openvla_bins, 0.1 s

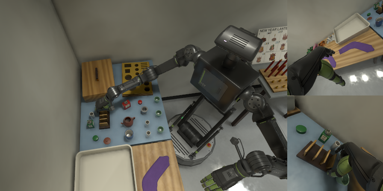R -293 114 1335, 0 55 83, -99 11 -8, 47, tips 15 4 125, 15 89 125, 6 44 74, -10 40 66, -21 39 60. L 318 369 825, 1 55 84, 94 -30 18, 96, tips 15 12 123, 21 -106 124, 4 -106 125, -13 -107 122, -28 -104 102. Base. Camera 1236, 0 -54 -84

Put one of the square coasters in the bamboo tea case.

128 128 128 128 128 128 97 128 137 128 128 118 128 128 128 128 128 128 128 128 128 128 128 128 128 128 128 128 255 128 128 128 128 128 128 128 128 128 128 128 128 128 128 128 128 128 128
